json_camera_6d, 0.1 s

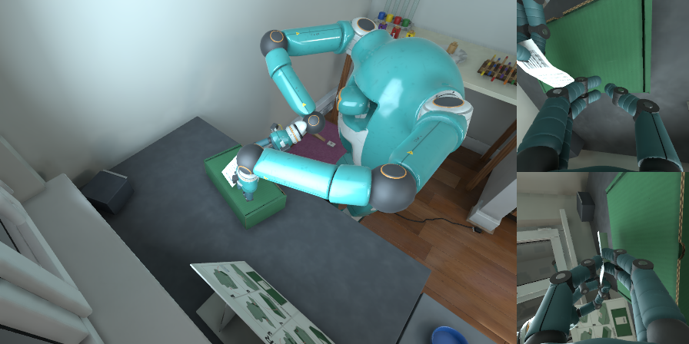R -26 -46 921, -87 48 16, 40 46 79, 0, tips 0 -7 145, 12 5 147, -12 6 146. L -44 52 870, -12 35 93, 30 90 -30, 4, tips 0 11 146, 12 -10 146, -12 -10 146. Base. Camera 838, 1 -64 -77
{"right": {"position": [-0.026, -0.046, 0.921], "rotation": [-0.304, -0.751, 0.586, 0.399, 0.458, 0.794], "gripper": 0.000, "thumb": [0.000, -0.007, 0.145], "index": [0.012, 0.005, 0.147], "middle": [-0.012, 0.006, 0.146]}, "left": {"position": [-0.044, 0.052, 0.870], "rotation": [0.947, -0.241, 0.214, 0.299, 0.904, -0.305], "gripper": 0.004, "thumb": [0.000, 0.011, 0.146], "index": [0.012, -0.010, 0.146], "middle": [-0.012, -0.010, 0.146]}, "base": [0.000, 0.000, 0.000]}

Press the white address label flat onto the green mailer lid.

{"right": {"position": [-0.026, -0.046, 0.920], "rotation": [-0.304, -0.752, 0.586, 0.399, 0.458, 0.795], "gripper": 0.000, "thumb": [0.000, 0.002, 0.141], "index": [0.012, -0.002, 0.144], "middle": [-0.012, -0.001, 0.143]}, "left": {"position": [-0.044, 0.052, 0.870], "rotation": [0.946, -0.241, 0.215, 0.299, 0.905, -0.304], "gripper": 0.004, "thumb": [0.000, 0.011, 0.146], "index": [0.012, -0.011, 0.146], "middle": [-0.012, -0.009, 0.147]}, "base": [0.000, 0.000, 0.000]}
